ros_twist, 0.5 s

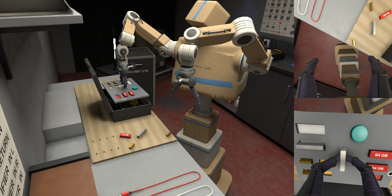R 296 -436 149, -3 -5 -100, 46 89 -6, 8, tips 0 -13 146, 0 12 146. L 406 60 228, 0 0 -100, 0 -100 0, 126, tips 0 75 146, 0 -74 147. Base. Camera 1200 458 686, -71 -55 -45, -61 79 -1

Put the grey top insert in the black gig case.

right_twist: {linear: {x: 0.025, y: 0.031, z: -0.005}, angular: {x: -0.01, y: 0.00, z: -0.08}}
right_gripper: {position: 0.000}
right_thumb: {thumb_x: 0.000, thumb_y: 0.000, thumb_z: 0.000}
right_index: {index_x: 0.000, index_y: 0.000, index_z: 0.000}
left_twist: {linear: {x: -0.001, y: -0.001, z: 0.000}, angular: {x: 0.00, y: 0.00, z: 0.00}}
left_gripper: {position: 0.126}
left_thumb: {thumb_x: 0.000, thumb_y: 0.000, thumb_z: 0.000}
left_index: {index_x: 0.000, index_y: 0.000, index_z: 0.000}
cmd_vel: {linear: {x: 0.000, y: 0.000}, angular: {z: 0.000}}
